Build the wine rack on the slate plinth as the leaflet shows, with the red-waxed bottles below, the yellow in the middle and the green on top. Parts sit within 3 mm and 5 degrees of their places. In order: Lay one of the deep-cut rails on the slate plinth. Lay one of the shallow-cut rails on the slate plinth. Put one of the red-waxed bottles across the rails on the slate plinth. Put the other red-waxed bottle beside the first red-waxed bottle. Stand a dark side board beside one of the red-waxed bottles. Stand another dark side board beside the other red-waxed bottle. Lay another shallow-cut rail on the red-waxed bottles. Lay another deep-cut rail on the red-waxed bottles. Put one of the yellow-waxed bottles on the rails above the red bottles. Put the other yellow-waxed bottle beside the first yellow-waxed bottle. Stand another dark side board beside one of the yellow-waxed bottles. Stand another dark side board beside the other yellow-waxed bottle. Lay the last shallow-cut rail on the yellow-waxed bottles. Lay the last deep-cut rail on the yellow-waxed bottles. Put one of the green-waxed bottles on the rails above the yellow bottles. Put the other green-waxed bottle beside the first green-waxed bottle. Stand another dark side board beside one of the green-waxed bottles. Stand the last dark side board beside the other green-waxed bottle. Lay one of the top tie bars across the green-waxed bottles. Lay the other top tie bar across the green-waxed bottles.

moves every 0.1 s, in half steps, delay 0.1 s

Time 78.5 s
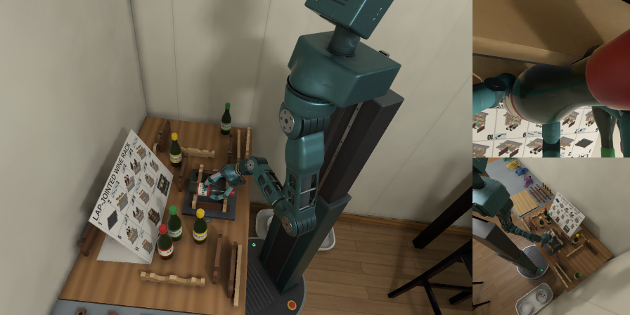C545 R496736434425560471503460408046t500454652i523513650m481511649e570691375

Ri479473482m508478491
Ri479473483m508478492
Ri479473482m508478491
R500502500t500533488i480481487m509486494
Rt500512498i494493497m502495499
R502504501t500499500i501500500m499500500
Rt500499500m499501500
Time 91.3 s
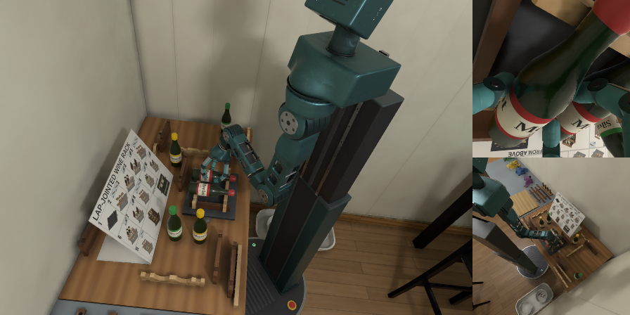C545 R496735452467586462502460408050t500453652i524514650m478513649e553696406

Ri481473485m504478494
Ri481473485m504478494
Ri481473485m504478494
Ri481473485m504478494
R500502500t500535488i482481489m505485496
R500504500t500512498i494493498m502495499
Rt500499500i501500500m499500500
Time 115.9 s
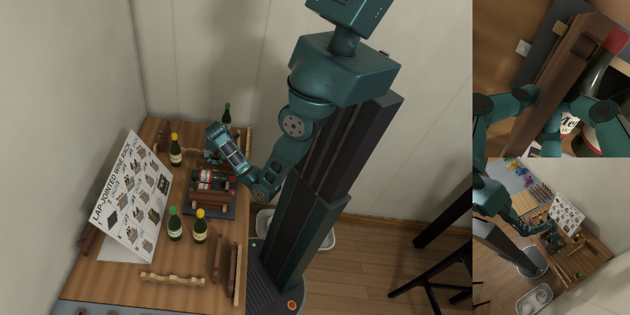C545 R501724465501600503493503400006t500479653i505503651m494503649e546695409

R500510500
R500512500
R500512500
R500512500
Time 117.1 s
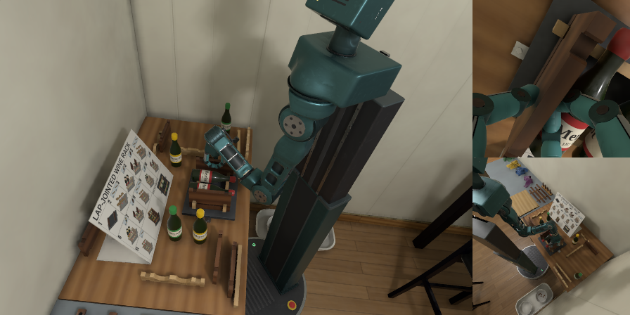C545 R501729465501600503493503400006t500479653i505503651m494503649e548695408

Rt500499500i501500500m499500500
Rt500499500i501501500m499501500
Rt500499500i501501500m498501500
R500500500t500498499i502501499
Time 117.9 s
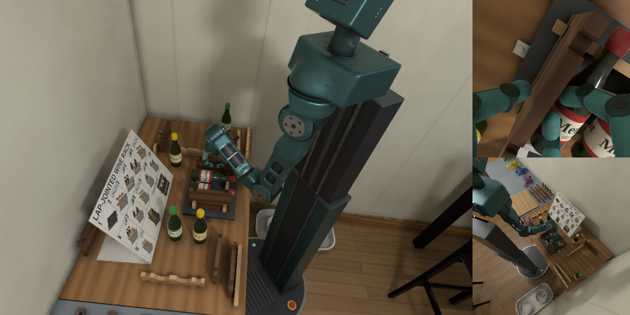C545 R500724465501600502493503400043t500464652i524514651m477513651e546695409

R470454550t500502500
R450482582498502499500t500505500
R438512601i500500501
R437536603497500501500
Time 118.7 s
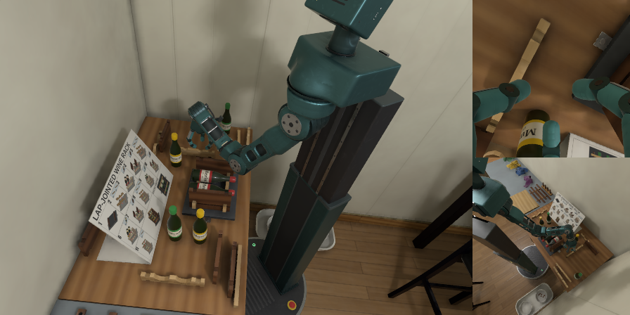C545 R481729497501600500493500400047t500468652i528516653m473516652e525683434

R476550539501498503500
R486538524
R493522510
hold
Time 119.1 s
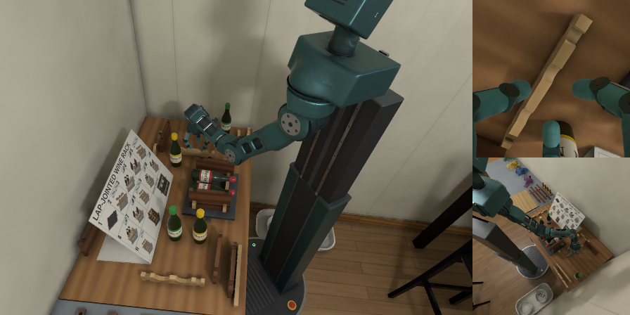C545 R477737503500600499494499400047t500468652i528516653m473516652e521679438

R501502498
hold
hold
hold
R497518501t500505500i495497500m504498500
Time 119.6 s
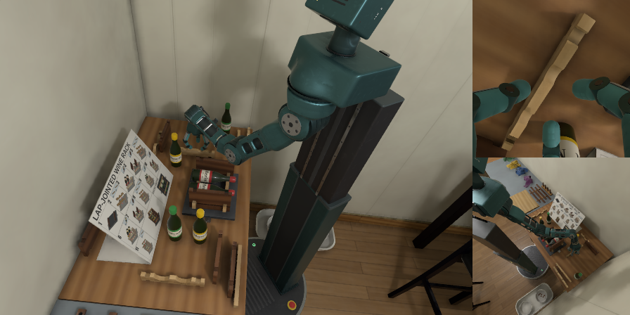C545 R477738503500600500494500400047t500468652i528516653m473516652e522680438

R497536501500502500500
R499548502t500505500i495497500m504498500
R500546500t500505500i495497500m504498500
R500538500t500505500i495497500m504498500
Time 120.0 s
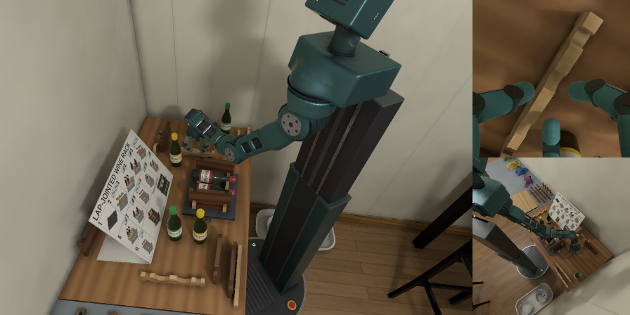C545 R477745503500600500493500400037t500473652i523513653m476514652e521678439

R500524500t500505500i495497500m504498500
R500512500t500505500i495497500m504498500
Rt500505500i495497500m504498500
Rt500505500i495497500m504498500
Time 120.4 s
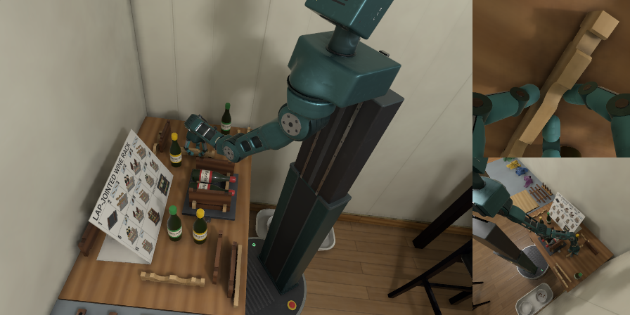C545 R477750504500600500493500400025t500480652i518510653m481511652e520678439

Rt500505500i494497499m504497500
Rt500499500i499500499m504497500
Rm505497500
Rt500499499m505497499
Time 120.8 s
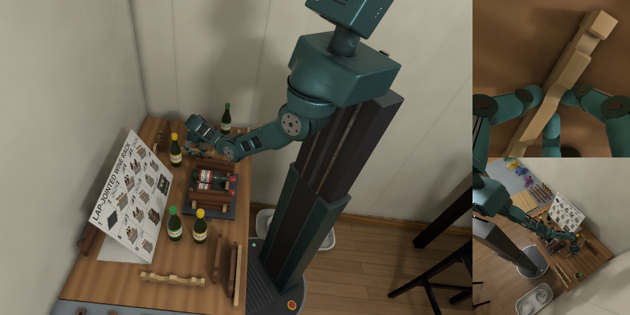C545 R477750503500600500493500400020t500480653i515509653m485509653e520678439

Rm506497499
Rm506497499
Rt500507497i493496497m508496496
Rt500521490i477487485m522487484
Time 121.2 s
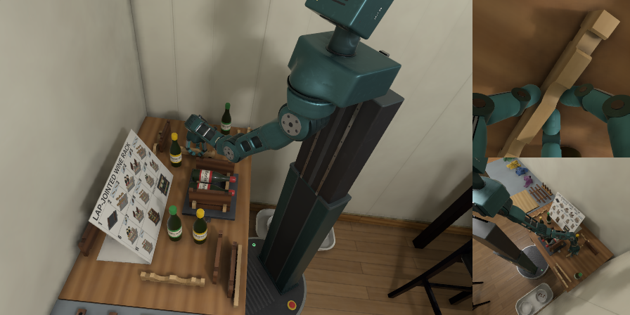C545 R477750503500600500493500400018t500479653i515509652m488507653e520678439

Rt500532481i466480472m533481470
Rt500535477i468481471m534480468
Rt500537475i474484476m530482471
Rt500535477i474484477m528482473
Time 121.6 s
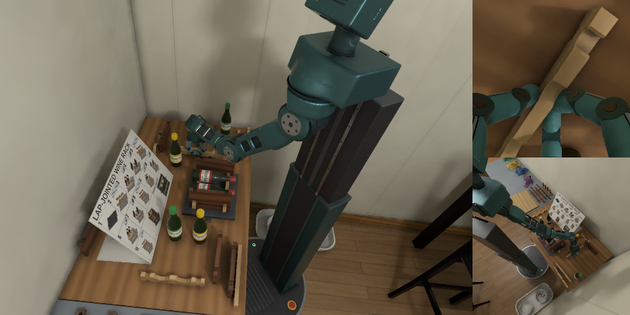C545 R477750503500600500493500400006t500479653i506504648m495503649e520678439

Ri471483473m527483474
R500498500i472483473m527483475
R500486500i472483473m526482475
R500468500i472483472m526482475
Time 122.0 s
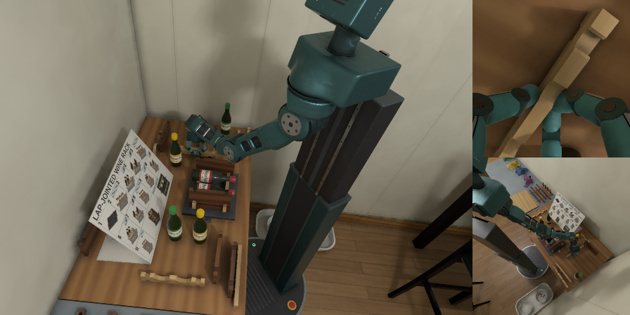C545 R477750503500600500493500400006t500479653i506504648m495503649e520678439

R503448499500506504500i472482472m526482475
R505432498498514508500t500536477i472482472m525482476
R513438496495530515500i473481472m525482476
R519454494491544522500i473481472m525482477
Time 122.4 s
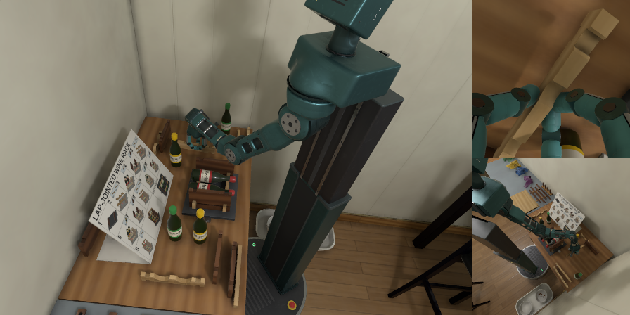C545 R478737503494600499482498402006t500479653i506504648m495503649e523680438

R523470494489552526500i473481472m525482477
R521478493491552527500i473480471m524482477
R523482494491554527500i473480471m524482477
R522486491491554527500i473479470m524481477
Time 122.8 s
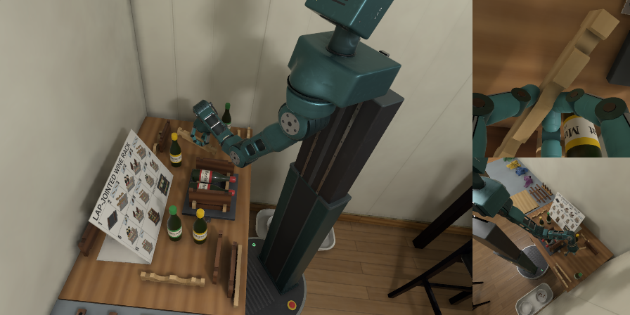C545 R482731502474596499448485416006t500479653i506504648m495503649e529683436

R524488492491552527500i473479471m523481478
R523488489489552526500t501536476i473479470m523482478
R522488491489554526500t501536476i473479470m523482479
R524488492492554525500t501536476i473479470m522482479
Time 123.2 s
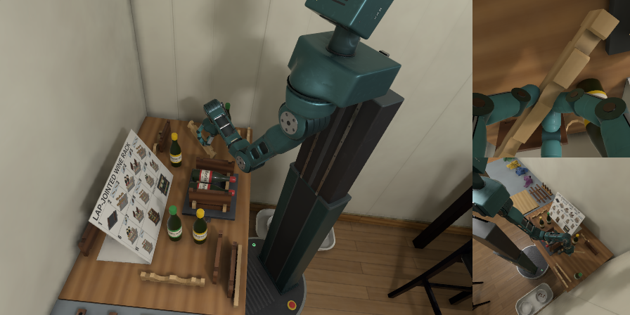C545 R486729500458591505427469439006t500479653i506504648m495503649e535687433

R525490490492552525500t501536476i473478470m522482480
R524488488491552527500t501536476i473478470m521482480
R524488488491552527500t501536476i473478470m521482481
R524488488489554526500t501536476i473478469m520482481
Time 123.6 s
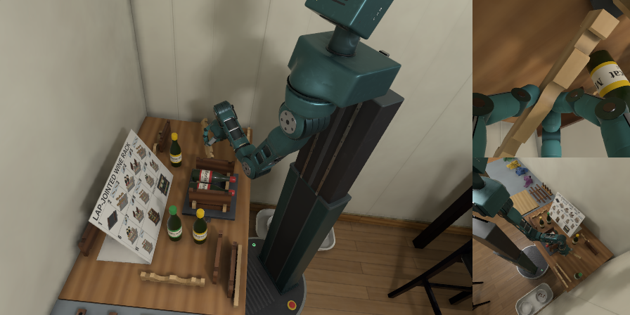C545 R491726498444581520417449476006t500479652i506504648m495503649e541690428

R524488488489554526500t501536476i473478469m520482482
R525488490491552527500t501536476i473477469m519482482
R526488488491552527500t501536476i473477469m519482483
R525488486489552526500t501536476i474477469m519482484
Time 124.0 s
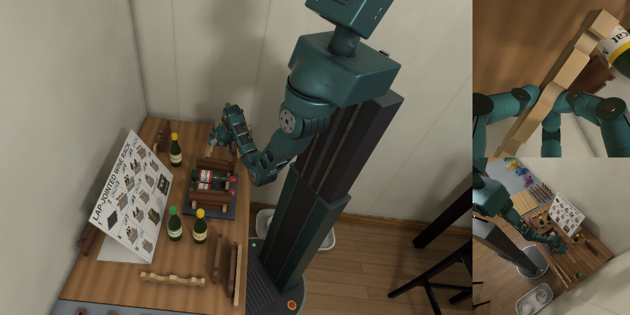C545 R495724496441572535425435507006t500479652i506504648m495503649e546693421

R525486486489554526500t501536476i474477469m518483484
R525486486489554526500t501536476i474477468m518483484
R527484487488554528500t501536476i474476468m517483485
R527484487488552528500t501536476i474476468m517483485
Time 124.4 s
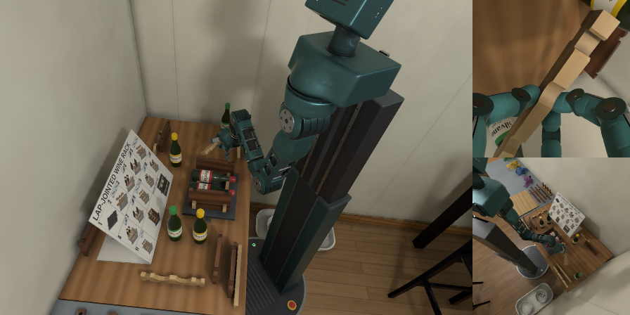C545 R501721494445565553447424539006t500479652i506504648m495503650e550695414

R525484486489552526500t501536475i474476467m516483485
R526484484487552525500t501536475i474476467m516483485
R526484484485552526500t501536475i474476467m515483486
R526482484485554526500t501536476i474476467m515483487
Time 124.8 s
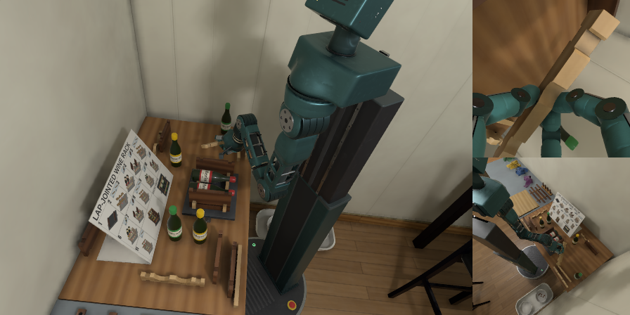C545 R507717491458561567486422562006t500479652i506504648m495503650e553696408

R527482482485554526500t501536476i474475467m514483487
R527482482483552525500t501536476i474475467m514483488
R528484480481552524500t501536476i474475467m513483488
R526484479481552524500t501536476i474475466m513483488
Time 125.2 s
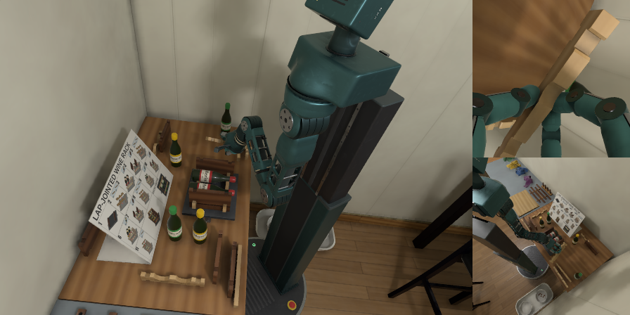C545 R513713488472563573520430568006t500479652i506504648m495503650e555696404

R524484479479552523500t501536476i474475466m513484488
R524484479478552525500t501536476i474475466m512484489
R524484479477550524500t501536476i474474466m512484490
R522486478477550524500t501537476i474474466m511484490
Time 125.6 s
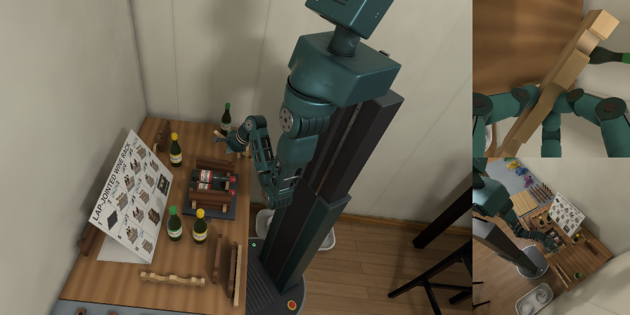C545 R518710483487570570557447563006t500479652i506504648m494503650e556696402

R521486477475550523500t501537476i474474466m511484490
R519488476473548522500t501537475i474474465m511483489
R513490475472548524500t501537475i474474465m511483489
R507494472468546524500t501537475i474475465m511483489
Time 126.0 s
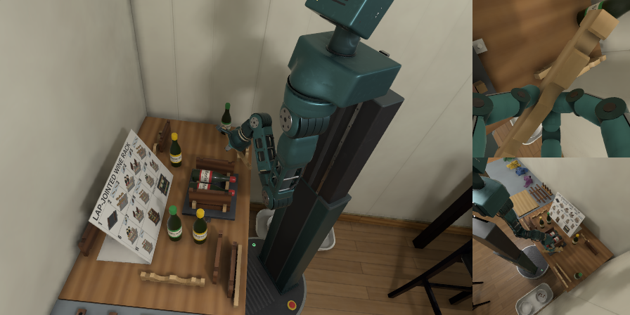C545 R523708478498581558583470546006t500479652i506504648m494503650e556696403

R499498466464544522500t501537475i474475465m511483489
R490502462462542521500t501537475i474475465m511483489
R484506452459540520500t501537476i474475466m511483490
R480508441455536518500t501537475i473475465m511483489
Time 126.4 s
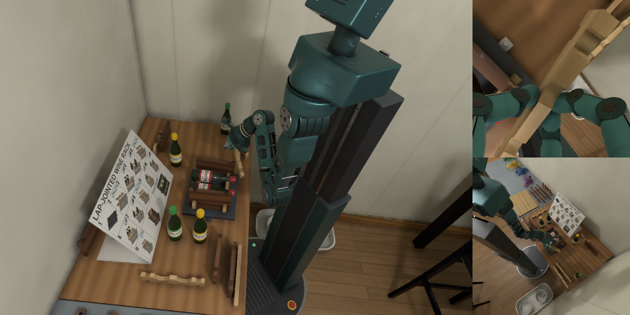C545 R522708470498593536597493522006t500479652i506504648m494503650e555696405

R481512430455530513500t501537475i473475465m511483489
R484516425457526510500t501537475i473475465m511483489
R490524435467518504500t501537475i473475465m511483489
R496528451479510498500t502537475i473475465m511483489
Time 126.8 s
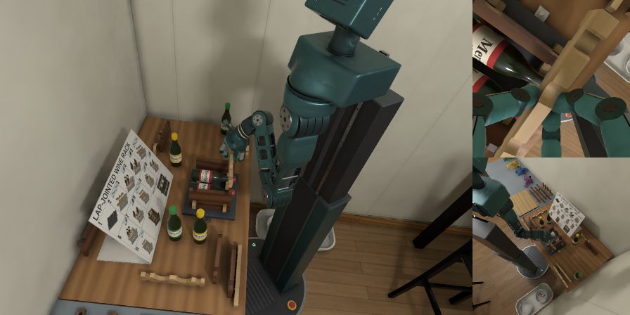C545 R518711454495600506600505500006t500479652i506504648m494503650e556696401

R500520473t502537475i473475465m511483490
Rt502537475i473475465m511483490
R500500500t502537475i473475465m511483490
Rt502537475i473475465m511483490
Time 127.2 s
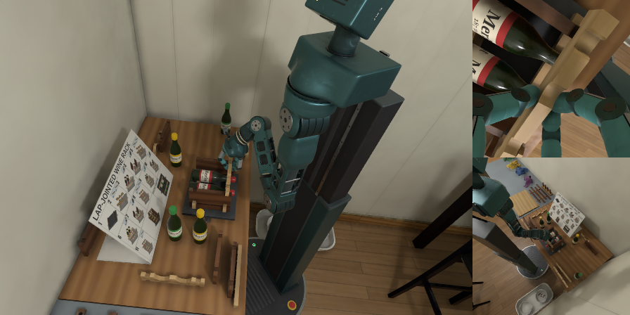C545 R518715449496600500600504498006t500479652i506504648m494503650e557696399

R500500500t502537475i473475465m510483490
R500504500498500499500t502537475i473475465m510483490
R499508502496500498500t502537475i473475465m510483490
R498510504497502496500t502537475i473475465m510483490
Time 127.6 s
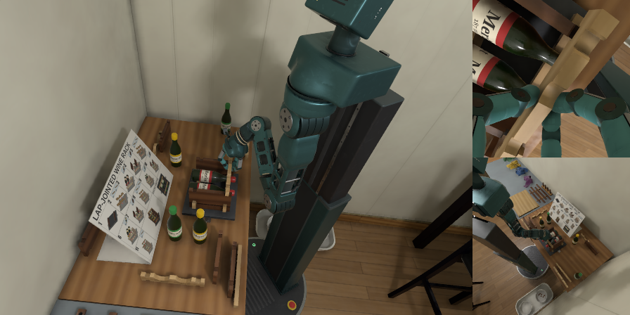C545 R518715449497600499600503498006t500479652i506504648m494503650e557696399

R496510503497502496500t502537475i473475465m510483490
R497510501t502537475i473475465m510483490
R500510500t502537475i473475465m510483490
R501512498t502537475i473475465m510483490
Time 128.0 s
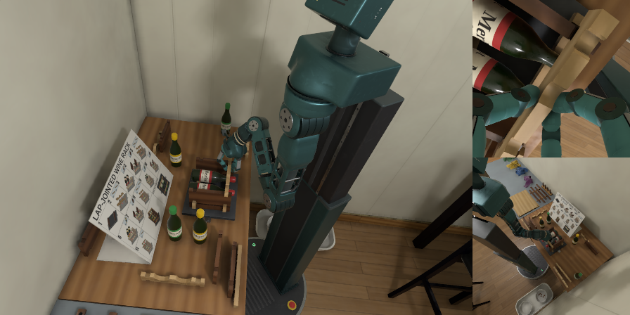C545 R518717450498600498600502497006t500479652i506504648m494503650e557696399

R500512500t502537475i473475465m510483490
R500512500t502537475i473475465m510483490
R500510500t502537475i473475465m510483490
R500510500t502537475i473475465m510483490
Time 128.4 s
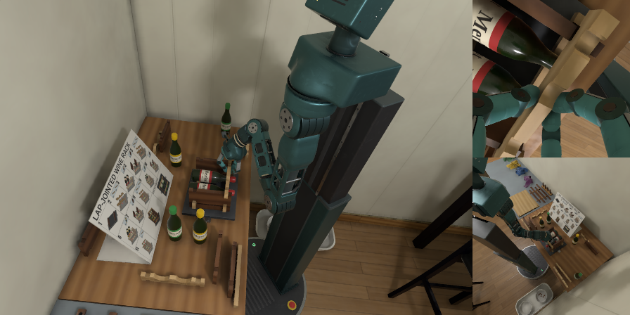C545 R518720450498600498600502497006t500479652i506504648m494503650e558696397

R500510500t502537475i473475465m510483490
R500508500t502537475i473475465m510483490
Rt502537475i473475465m510483490
Rt502537475i473475465m510483490
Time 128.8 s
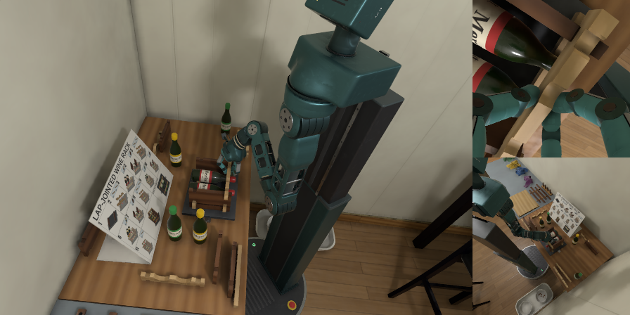C545 R518722450498600498600502497006t500479652i506504648m494503650e558696397

Rt502537475i473475465m510483490
Rt502529482i475482474m510491493
R500502500t501511495i492492493m503495498
Rt500499500i501500500m499500500
R500504500t500499500i501501500m499501500
Rt500499500i502501500m498501500
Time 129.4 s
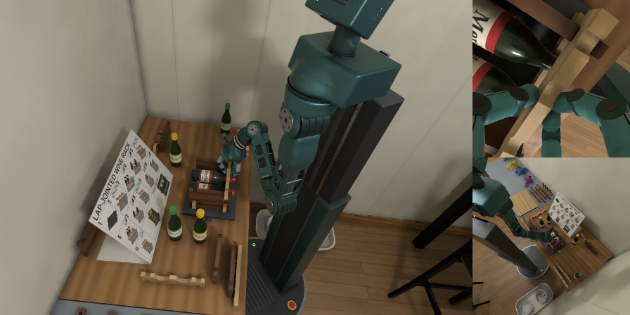C545 R518722450498600498600502497010t500477652i507504648m493504650e558696397

Rt500499500i502501500m498501500
R500498500t500495499i508504501m493504500
R500484500t500488500i517510503m481511501
R498466499t500487500i520511504m480511502
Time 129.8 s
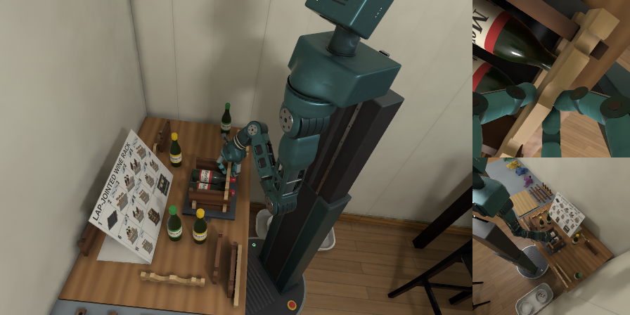C545 R518721450498600498600502497024t500471652i514508649m487508650e558696397

R487448496498498504500t500494500i513508503m486508502
R471440486496494509500t500501500
R449452459490480515500t500504500
R429468428486464520500
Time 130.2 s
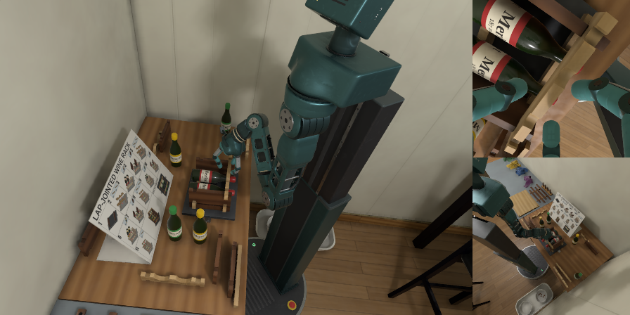C545 R512710446493600495600508503047t500467652i527516652m473516652e556696403

R425478404485454517500
R431482392485448512500
R439484385488446510500
R446482381490444506500
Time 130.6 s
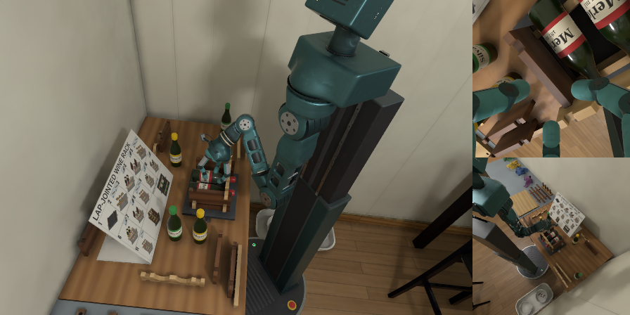C545 R496705421488597481589519541047t500468652i527516652m473516652e554696404

R453478380493444505500
R455478379495444506500
R460482379496446504500
R464490379499446502500
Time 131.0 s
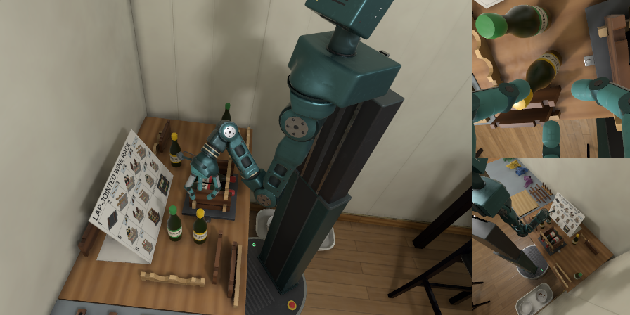C545 R488702399494597475570522568047t500468652i527516652m473516652e547695405

R466510380504446500500
R464532384509448500500
R463556387513452502500
R464572394513454504500
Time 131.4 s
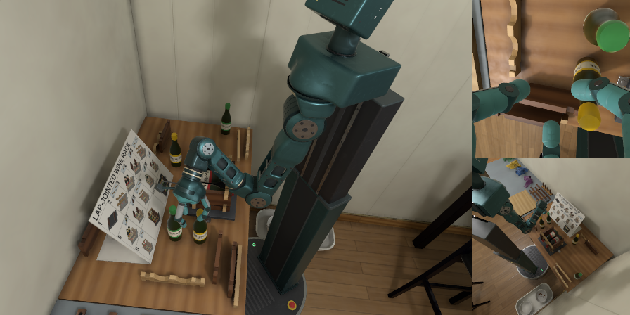C545 R481707374503598482540516590047t500468652i527516652m473516652e539694401

R466584402515460505500
R467590410517464506500
R471592420516470508500
R475588434514476507500
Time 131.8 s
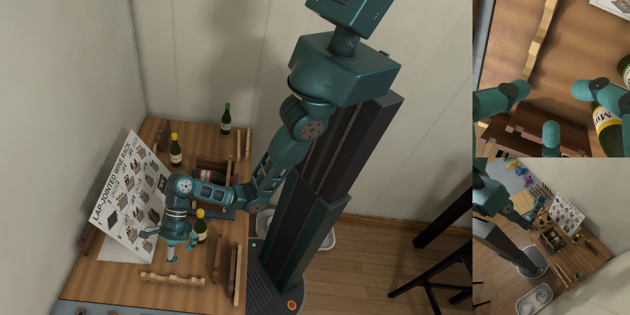C545 R475725356503600495514505599047t500468652i527516652m473516652e534693394

R484576456510486507500
R491560473506492505500
R496534489503496504500
hold
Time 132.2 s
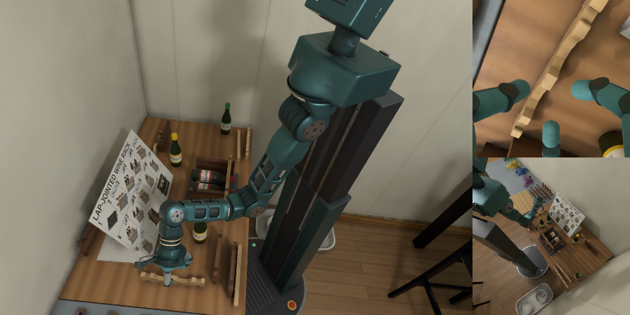C545 R472737349501600501506499600047t500468652i527516652m473516652e533692391

R499502502
hold
hold
hold
R499520502t500505500i496498500m504498500
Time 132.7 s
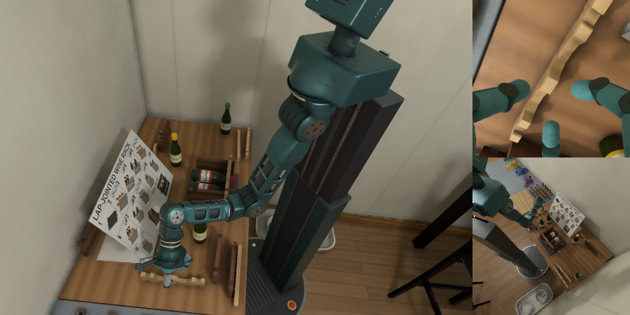C545 R472738349500600500506500600047t500468652i527516652m473516652e533692392

R499540502
R499552502t500505500m504498500
R500550500t500505500i496498500m504498500
R500540500t500505500i496498500m504498500
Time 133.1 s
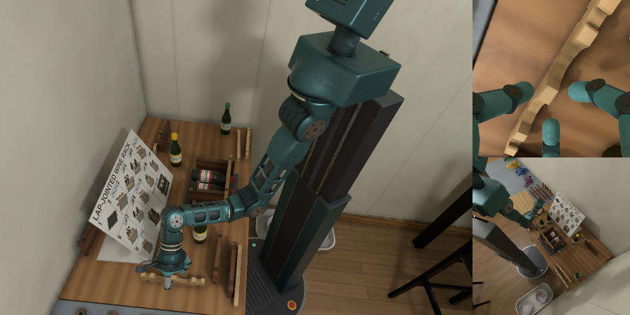C545 R472747349500600500507500600037t500474652i523513652m477513652e534692392

R500528500499500502500t500505500m504498500
R500514500t500505500i496498500m504498500
Rt500505500i496498500m504498500
Rt500505500i496498500m504498500
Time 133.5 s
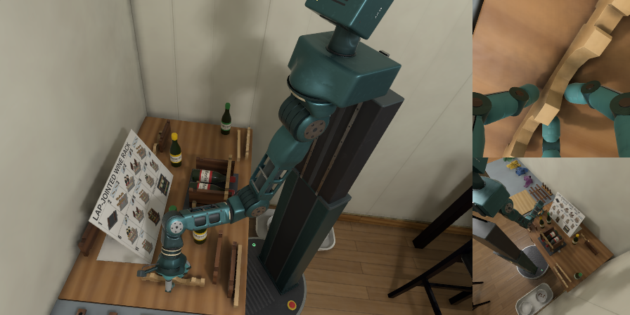C545 R472751350500600500507500600027t500479652i520511652m481511652e534693392

Rt500505500i496498500m504498500
Rt500499500i496498500m502499500
Rt500499500i496497500m500500499
Rt500513494i485491492m516491492
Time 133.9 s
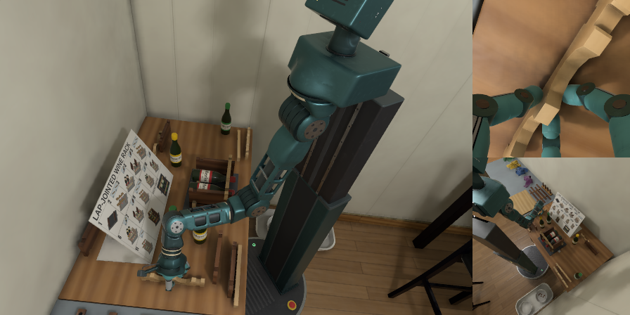C545 R472751350500600500507500600022t500480653i516509653m483510653e534693392

Rt500527485i472484479m530483479
Rt500535476i465479467m537478467
Rt500536476i470482473m531482473
Rt500536476i475485477m528483474
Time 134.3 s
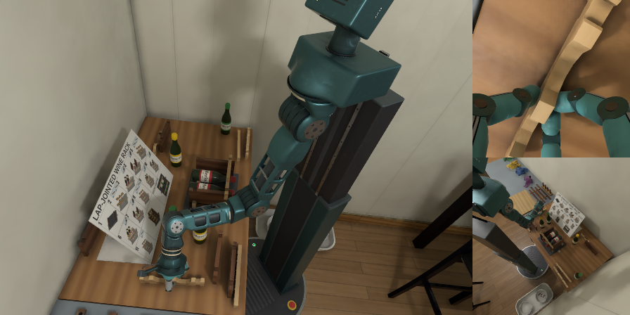C545 R472751349500600500507500600007t500479653i506503647m494504648e534693392

Ri478486480m524485479
Rt500538475i478485480m523484479
Ri479485480m523484479
Ri479484481m522483479
Ri479484481m522483479
R500498500i480483481m522482479
R500486500t500538474i480483481m521482479
R500468500i481482481m521482479
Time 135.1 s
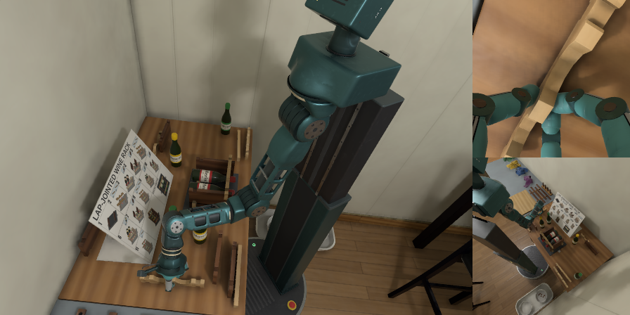C545 R472750349500600500507500600007t500479653i506503647m494504648e534693392

R500448504500502500500t500539474i481482482m521481480
R499430511499506502500i482482482m520481480
R499412529496514503500t500539473i482482482m520481480
R498400548496524504500i483481482m519481480
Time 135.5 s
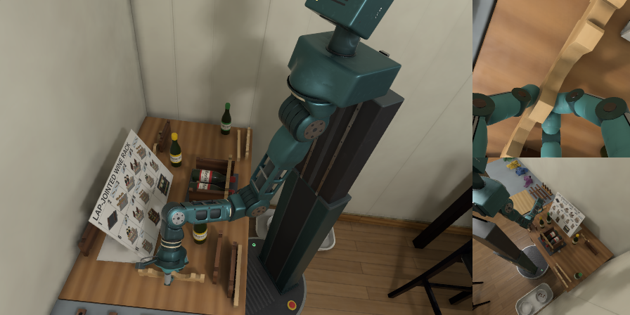C545 R472736352498600499511502599007t500479653i506503647m494504648e535693393

R498396566495534506500i483481483m519480480
R498398575495540506500i484481484m519480481
R499404582495544506500i484481484m518480481
R500410585494546508500t500540472i485481484m518480481
